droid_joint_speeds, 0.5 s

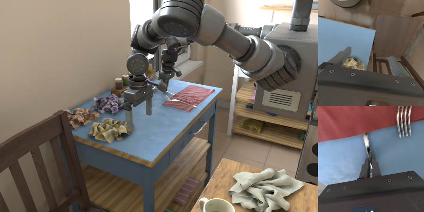R joints 94 5 -122 48 -62 17 -41, 702 -166 779, 15 0 -99, 0 100 0, 8. L joints -40 134 27 112 -57 22 144, 468 426 922, 0 0 -100, 0 100 0, 110. Torso joints 630. Base. Camera -41 1144 1385, 46 -78 -43, -86 -51 -1

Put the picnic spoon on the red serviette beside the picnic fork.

[-0.01, -0.04, -0.03, -0.10, 0.00, 0.06, -0.04, 0.96, 0.00, 0.00, 0.00, 0.00, 0.00, 0.00, 0.00, 0.00, 0.000, 0.000, 0.000, 0.000]
